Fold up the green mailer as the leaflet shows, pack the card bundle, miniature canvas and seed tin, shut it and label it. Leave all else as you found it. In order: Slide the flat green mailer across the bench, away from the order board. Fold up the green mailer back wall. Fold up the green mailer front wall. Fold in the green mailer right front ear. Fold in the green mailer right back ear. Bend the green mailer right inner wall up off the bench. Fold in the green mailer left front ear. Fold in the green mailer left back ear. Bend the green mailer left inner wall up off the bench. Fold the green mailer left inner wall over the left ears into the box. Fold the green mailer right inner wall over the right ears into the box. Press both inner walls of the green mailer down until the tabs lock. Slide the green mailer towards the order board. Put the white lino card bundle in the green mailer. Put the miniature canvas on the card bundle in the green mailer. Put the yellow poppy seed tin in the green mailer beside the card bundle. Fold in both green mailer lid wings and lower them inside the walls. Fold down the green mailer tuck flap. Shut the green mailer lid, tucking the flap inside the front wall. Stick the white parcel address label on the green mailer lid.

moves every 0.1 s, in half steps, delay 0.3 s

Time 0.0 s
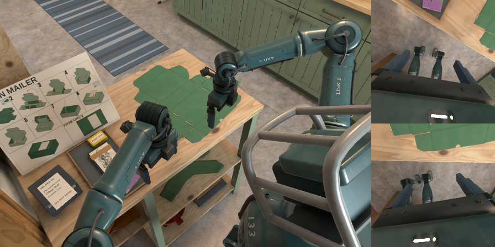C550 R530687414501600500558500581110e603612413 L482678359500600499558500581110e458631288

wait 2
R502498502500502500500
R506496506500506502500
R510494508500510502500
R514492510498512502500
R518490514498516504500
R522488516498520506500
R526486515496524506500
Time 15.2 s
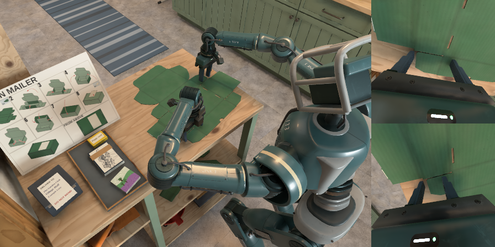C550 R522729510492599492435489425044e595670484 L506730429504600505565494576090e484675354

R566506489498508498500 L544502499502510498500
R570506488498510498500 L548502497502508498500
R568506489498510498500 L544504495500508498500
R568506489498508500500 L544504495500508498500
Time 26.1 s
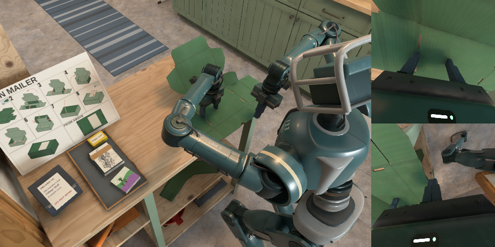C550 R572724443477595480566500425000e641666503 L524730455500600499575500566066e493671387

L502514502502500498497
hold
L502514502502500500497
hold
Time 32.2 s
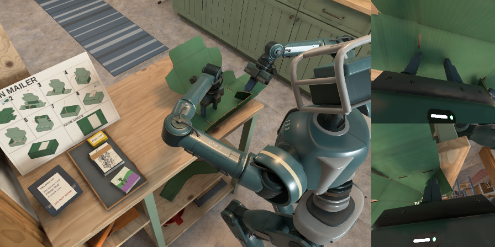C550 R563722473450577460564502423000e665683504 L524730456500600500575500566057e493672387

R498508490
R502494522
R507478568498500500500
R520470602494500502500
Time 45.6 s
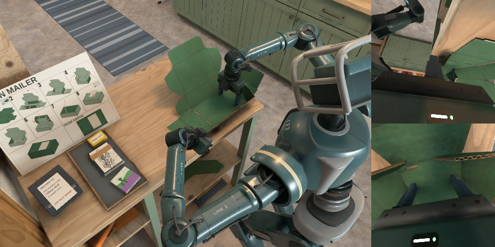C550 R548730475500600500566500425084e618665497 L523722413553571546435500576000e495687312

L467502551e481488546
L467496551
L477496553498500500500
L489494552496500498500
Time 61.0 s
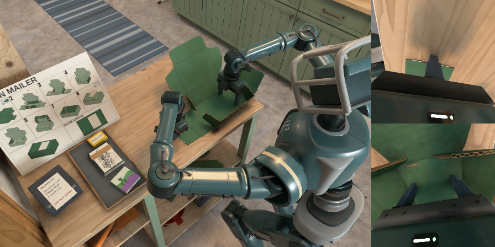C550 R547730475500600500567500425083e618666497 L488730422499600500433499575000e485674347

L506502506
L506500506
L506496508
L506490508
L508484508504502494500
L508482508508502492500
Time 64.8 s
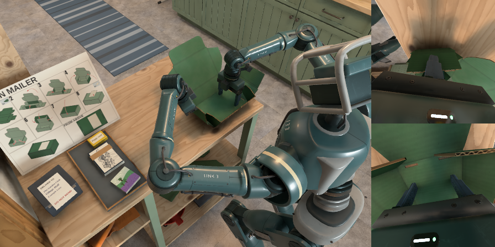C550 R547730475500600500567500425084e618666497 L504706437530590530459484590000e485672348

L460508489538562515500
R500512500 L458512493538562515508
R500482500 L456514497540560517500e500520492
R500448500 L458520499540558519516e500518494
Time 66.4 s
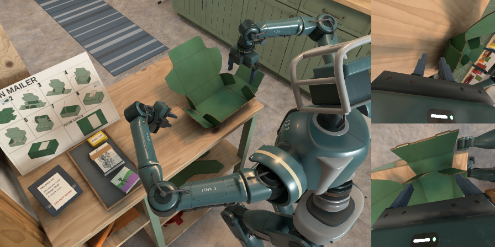C550 R559705485500600500567500425106e633656498 L486716433550574545555433549031e485687338

R490528520
R492530516498500498500
R498520506496500496497
R504512498496500496500
R506510494494500496492
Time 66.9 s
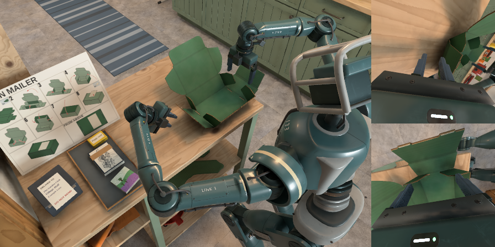C550 R558707487500600500567500425106e632658499 L486716433550574545555433549031e485687338

R508508492496500496500
R508508492498500498490
R506510492502500500500
R502512492502500502486
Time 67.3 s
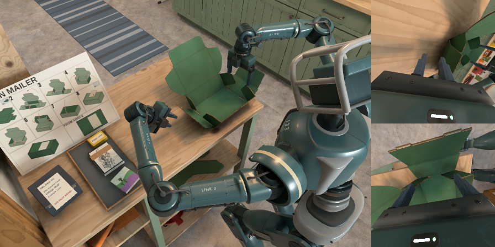C550 R558710487503600497566496425096e631660499 L486716433550574545555433549031e485687338

R498514490504500504500
R494514490504500504482
R492516488502500502500
R490518488502500502483
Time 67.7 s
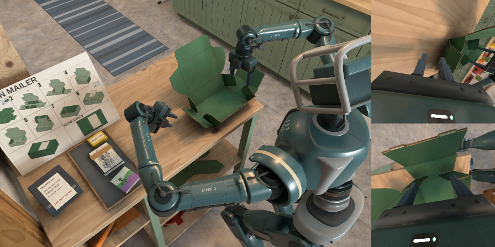C550 R559712485502600498566497425073e632660500 L486716433550574545555433549031e485687338

R488520488
R488520488500500500486
R490524488
R490524488500500500487
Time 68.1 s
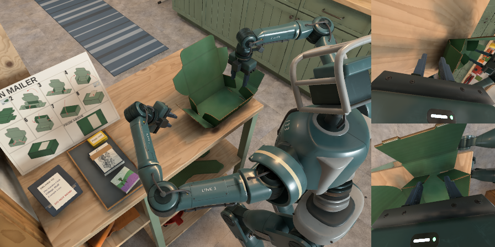C550 R558713484500600500566500425049e631660499 L486716433550574545555433549031e485687338

R490526490e486504498
R490524490500500498487e486500496 L504502504504500496507
R494524494 L527510525527496475500
R496526500500500500495 L547512545549490457508
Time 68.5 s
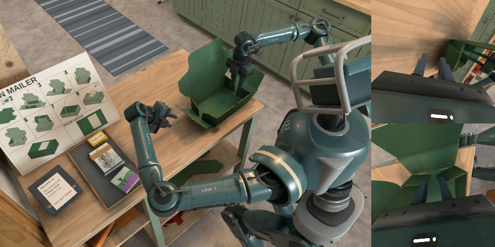C550 R555715482500600500566500425025e629660499 L486716432550574545555433549031e485687338

L549500549545484465500
R498522504 L545480543530480485507
L545470541518478498500
L545474539512478502504
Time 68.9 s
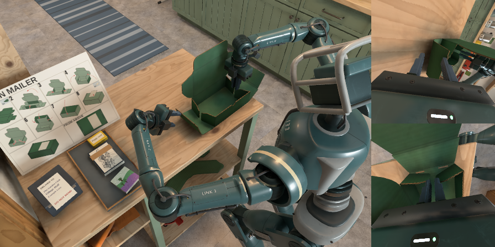C550 R554717480500600500567500425009e627660498 L491718437558557558542418538043e485692335

L545482541508478506500
L545488541504480510500
L543496537496480518500
L539500533491480528500e491456528
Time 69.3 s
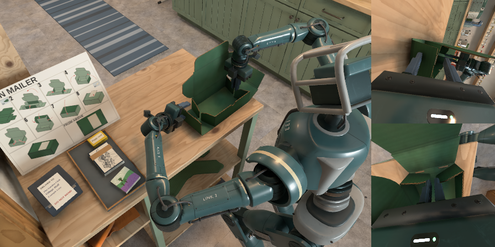C550 R554717480500600500567500426009e627660499 L501713445550543575533410529054e487694331

L535506527483482540500
L529512523477482549505
L520516520473482555500
L514516516473484555500
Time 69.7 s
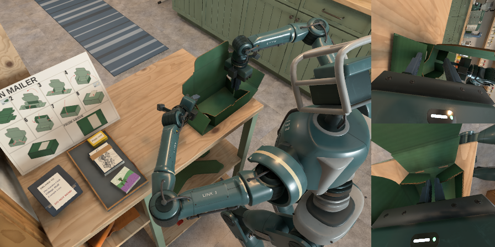C550 R554717480500600500567500426009e627660499 L509711453532550581540416536055e486688334

L510518512475488551500e502456582
L508520510479492542493e508458574
L506526510477496535500e510468570
L504532508475498529485
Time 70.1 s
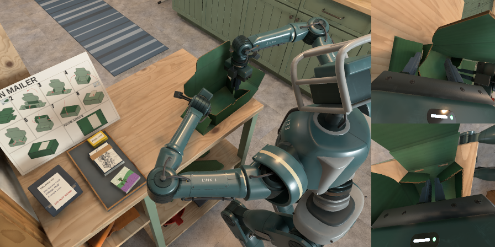C550 R554717480500600500567501425009e627660499 L513712456499569572562444554060e484678348

L500540506475500525500
L500546502474500523495
L498554500474500519500
L496564498476500515500
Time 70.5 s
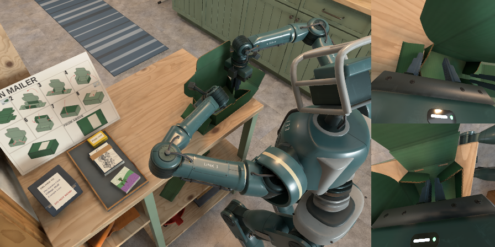C550 R554717480500600501567501425010e627660499 L514715457475576560572473564045e486670362

L488556494482498508500
L490538496488500506487
L490530494
L490528494494500496484
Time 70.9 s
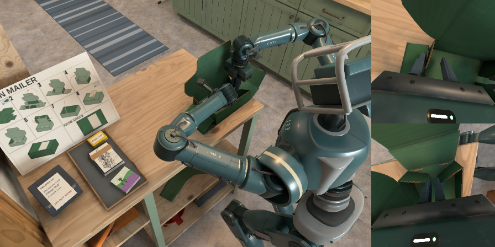C550 R554718480499600500567501425009e627661499 L515721457461578549575496566040e489667372

L490526494498500492500
L490516494500500492489
L488514494
R498516502 L490514496498500494484
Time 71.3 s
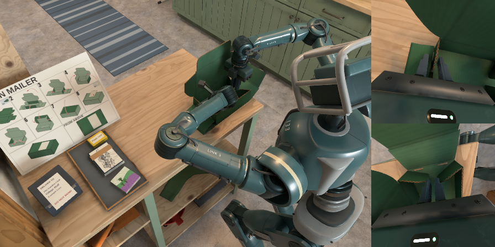C550 R554718480500600501567501426010e627661499 L513723455458578545575502566019e489667373

hold
L492510496
hold
hold
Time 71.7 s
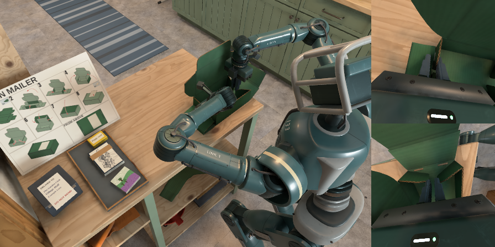C550 R554718480499600500567501425009e627661499 L512723455458578546575501566015e488667372

hold
hold
hold
hold
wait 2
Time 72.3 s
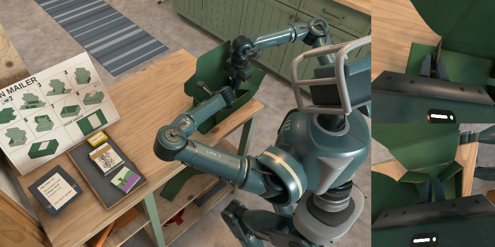C550 R554718480499600500567501426009e627661499 L512723455459579546575501566013e489667372

hold
hold
hold
hold
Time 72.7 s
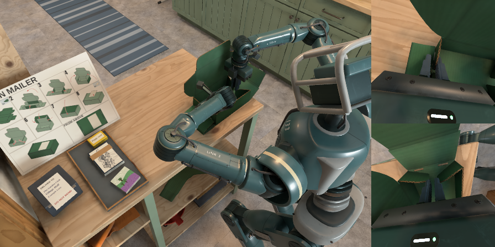C550 R554718480499600500567501426009e627661499 L512723455459579546575501566013e489667372

hold
hold
hold
hold
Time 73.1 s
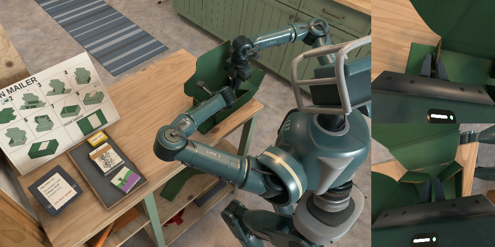C550 R554718480499600500567501426009e627661499 L512723455459579546575501566012e489667372

hold
hold
hold
hold
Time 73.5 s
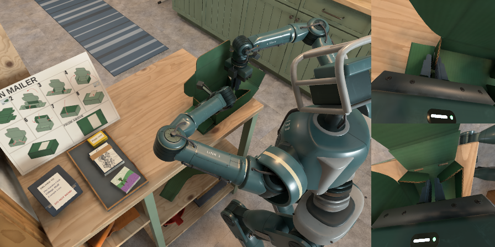C550 R554718480499600500567501426009e627661499 L512723455459579546575501566011e488667372

hold
hold
hold
hold
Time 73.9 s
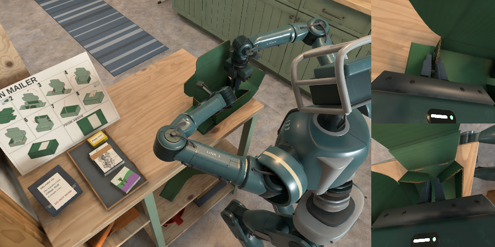C550 R554718480499600500567501426009e627661499 L512723455459579546576501565010e488667372

hold
hold
hold
hold
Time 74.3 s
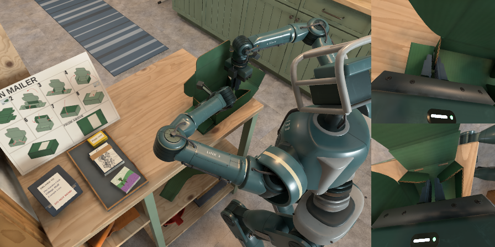C550 R554718480499600500567501426009e627661499 L513723455459579546576501565009e488667372

hold
hold
hold
hold
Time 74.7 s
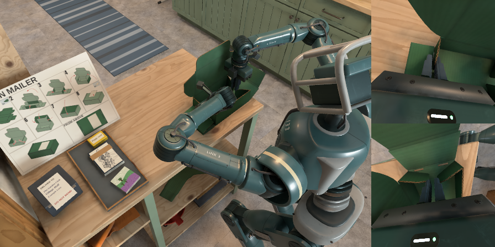C550 R554718480499600500567501426009e627661499 L513723455459579546576501565008e488667372

L490510496498496496518
L490508498498496496520
L492500500
L498488502498498498508
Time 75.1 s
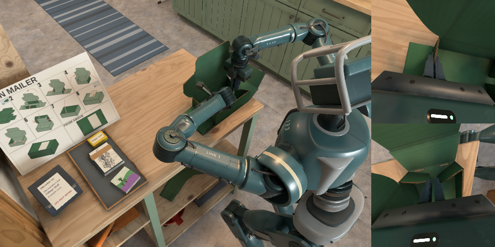C550 R554718480499600500567501425008e627661499 L513723455460579547576500565002e488668371

L498462502
L498440500498500498500
L494428496500502488500
L488428492500502478505
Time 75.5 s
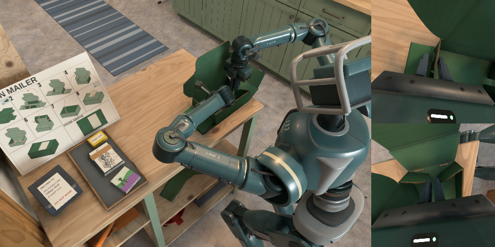C550 R553718480499600500567501425008e627661499 L512721455460580546575499567024e488667371

L482434488499502466500
L478438484497504456500e493500446
L474446481497508450500
L474454481499508452500
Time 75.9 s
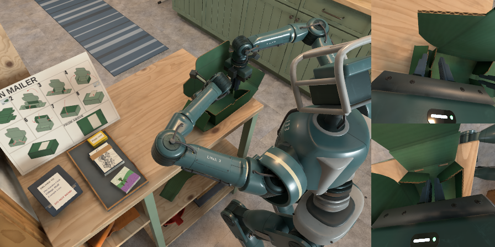C550 R553718480499600500567501425008e627661499 L510706454470584546575491566029e488663365

L482472488499506468500
L492490496500502486503
hold
hold
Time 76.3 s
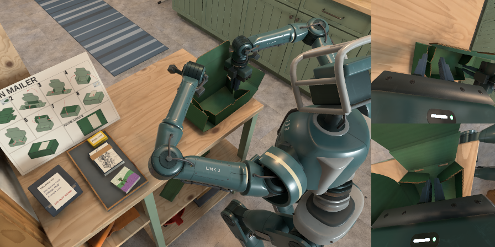C550 R553718480499600500567501425008e627661499 L505695449501589546571467563029e487665355

hold
L500500502
hold
hold
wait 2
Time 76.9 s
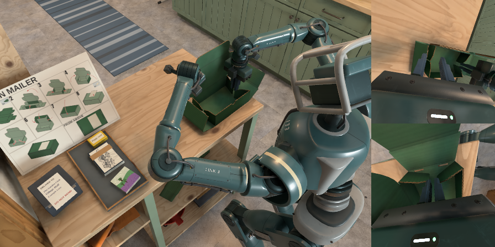C550 R553718480499600500567501425008e627661499 L505695449504589545570465562032e486666354

hold
L500502504
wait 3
L478520484504506484504
L457540469507510466509
L445552461509510456500
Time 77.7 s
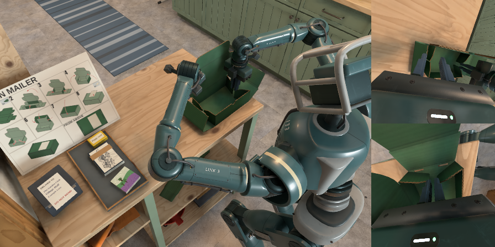C550 R553718480499600500567501425008e627661499 L505695449504589545570465562032e486666354

L455554469511512456504
L472558483515514456500
L488564494519514454505
L502566506521514454500
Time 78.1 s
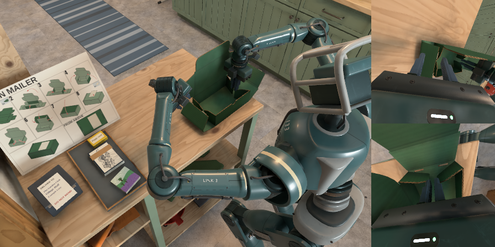C550 R554718480499600500567501425008e627661499 L497703443527583549563446556045e485675345

L512566516523512455500
L527548525521508468500e500540508
L535530533516504478504
L537510533510502488500
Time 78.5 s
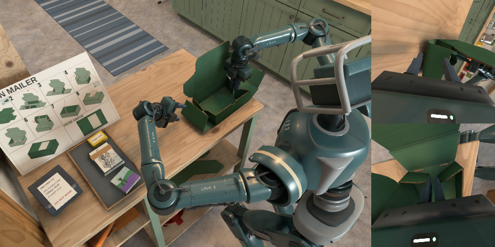C550 R554718480499600500567501425008e627661499 L495716442557561555546421541050e484688340

L533500529506498494500
L527482523506492500500
L518472518506486504500
L514468514506478510500
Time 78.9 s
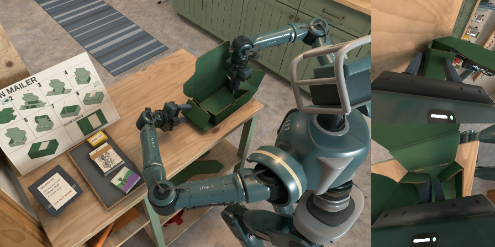C550 R554718480499600500567501425008e627660499 L502721448567546559534411530054e484695343

L516470516506474514500
L520474518504472516500
L522478520504470518500
L520486516504474520500
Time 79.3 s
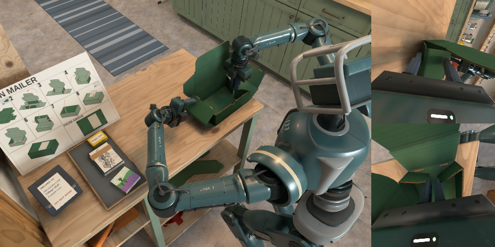C550 R554718480499600500567501425008e627660499 L506716452557546568535411531054e484693341

L516490512502478518500
L508496508500486510500
L504498506500494504500
hold
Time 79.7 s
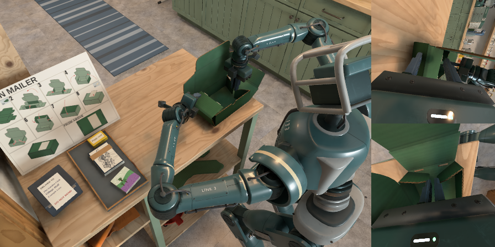C550 R554718480499600500567501425008e627661499 L510712455535550579540416535054e485687337

L500502502
hold
hold
L512508510488492520503e499462526
L522512518479486542506e497438552
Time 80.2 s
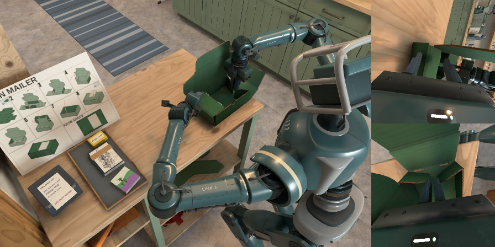C550 R554718480499600500567501425008e627661499 L511711456530551581542417537054e485685337

L524510519473484557500
L514514514473484557500
L508512510477486553500
L506512508479490546493
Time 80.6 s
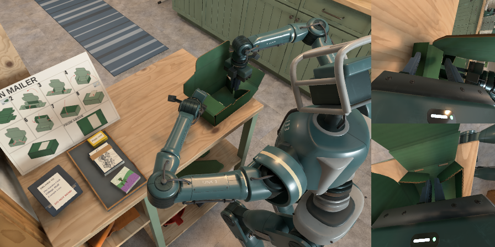C550 R554718480499600500567501425008e627661499 L513712458514563577554430547060e485678342

L504518506479496538500
L504524504477500531484
L500532502475500529500
L498536502473500527494
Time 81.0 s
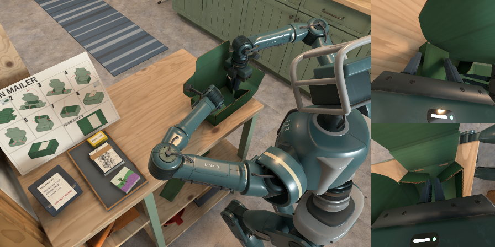C550 R554718480499600500567501425009e627661499 L515715459482574565569463562055e486668357

L498542500476500523500
L498542500480500518500
L496536498486500512500
L496524498492500508487
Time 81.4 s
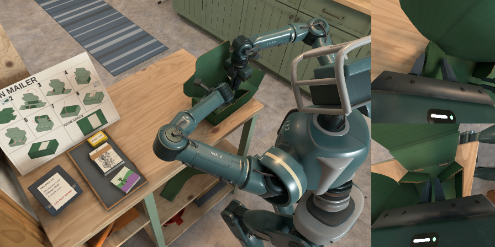C550 R554717480499600500567501425009e627661499 L515719459466579551574489566040e489663369

L492514496494500504500
L494508496498502500490e500496496
L492504494500500498490
L490502492500500498490
